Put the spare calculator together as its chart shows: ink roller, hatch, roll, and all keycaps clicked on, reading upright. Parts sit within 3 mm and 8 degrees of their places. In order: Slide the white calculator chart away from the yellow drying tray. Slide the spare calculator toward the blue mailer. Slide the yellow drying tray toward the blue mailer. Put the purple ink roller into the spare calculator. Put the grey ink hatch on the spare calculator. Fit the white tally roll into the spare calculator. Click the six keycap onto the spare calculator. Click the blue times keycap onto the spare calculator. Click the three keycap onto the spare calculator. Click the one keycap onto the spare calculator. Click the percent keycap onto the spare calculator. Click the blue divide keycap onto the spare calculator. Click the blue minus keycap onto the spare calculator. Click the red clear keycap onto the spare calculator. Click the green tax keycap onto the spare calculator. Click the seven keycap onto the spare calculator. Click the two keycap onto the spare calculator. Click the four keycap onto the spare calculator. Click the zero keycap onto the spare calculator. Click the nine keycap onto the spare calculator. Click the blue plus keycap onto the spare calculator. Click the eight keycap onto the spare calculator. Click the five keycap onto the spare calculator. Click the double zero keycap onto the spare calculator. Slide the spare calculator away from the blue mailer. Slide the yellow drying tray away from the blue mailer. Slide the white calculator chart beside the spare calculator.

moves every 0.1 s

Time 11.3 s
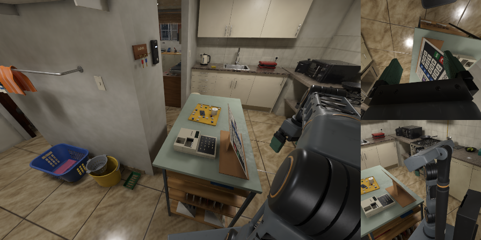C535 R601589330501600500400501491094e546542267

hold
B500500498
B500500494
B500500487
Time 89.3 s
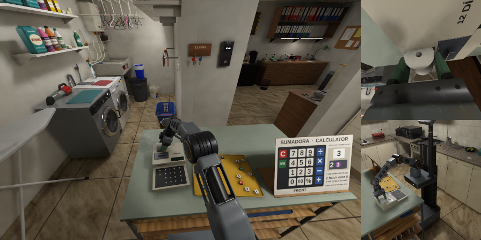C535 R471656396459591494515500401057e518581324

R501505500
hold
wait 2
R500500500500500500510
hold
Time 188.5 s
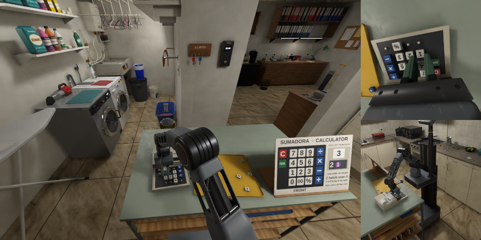C535 R480660350506592461401500485018e512566309

R500502500
R500505500
R500508500
R500509500
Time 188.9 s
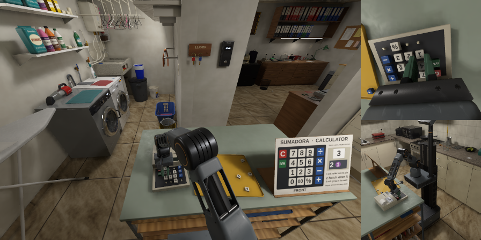C535 R480662350506592461401500485018e512567310

R501509499
R501509499
hold
R500509499
hold
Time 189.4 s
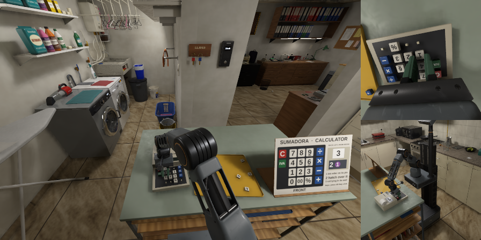C535 R480663350506592462401500485018e511567311

hold
R500504500
R500500500
R500499500
hold
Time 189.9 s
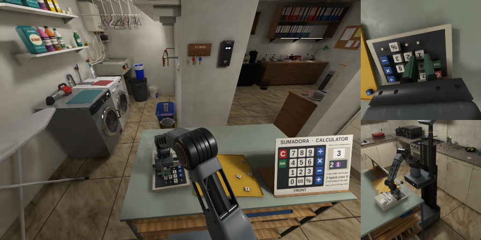C535 R480663350506592462401500485018e511567310

hold
R500498501499500500510
R500498501499500500505
hold
hold
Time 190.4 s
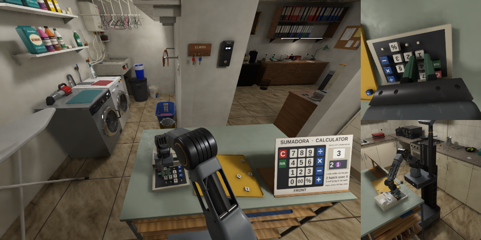C535 R480663350506592461401500485019e511567311

R500499500
hold
R500498500
R500494500
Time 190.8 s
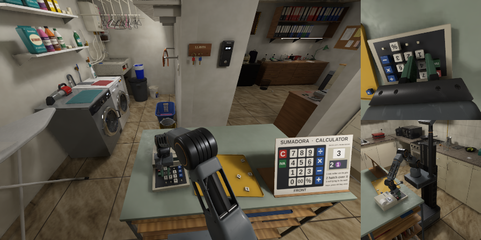C535 R480662350506592461401500485023e511567310

R506487503501499500500
R517480509503497500500
R533479518506494501500
R550484526508491502500
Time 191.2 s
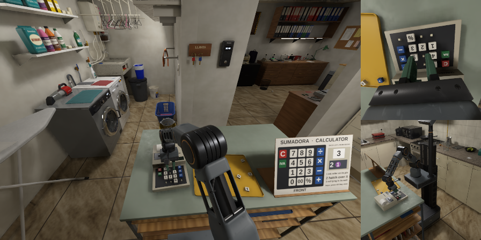C535 R490654355507594467402500479023e516563308

R560491531509489503500
R563498533510488503500
R563503534510488503500
R564507534510488503500
